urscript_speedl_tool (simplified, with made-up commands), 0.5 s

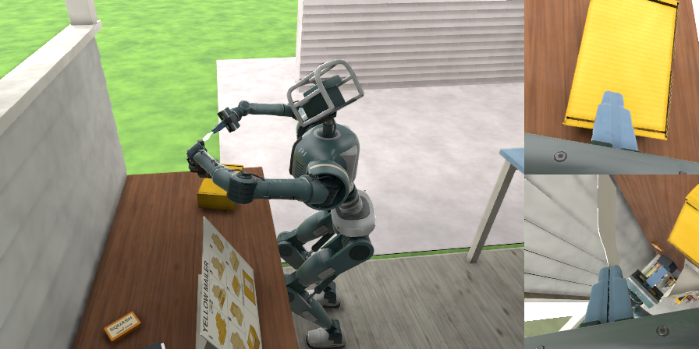R -221 843 1635, -62 19 -77, 52 82 -22, 0. L -220 907 1354, 10 83 55, 99 -2 -16, 0. Base. Camera 1839, 0 56 83, 100 0 0

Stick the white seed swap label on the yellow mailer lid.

right: speedl(in_tool([-0.156, 0.109, 0.113, -0.23, -0.35, -0.08]), a=5)
right: rq_move(255)
left: speedl(in_tool([-0.006, -0.035, 0.006, 0.02, 0.00, -0.03]), a=5)
left: rq_move(255)
set_base([0.000, 0.000, 0.000])
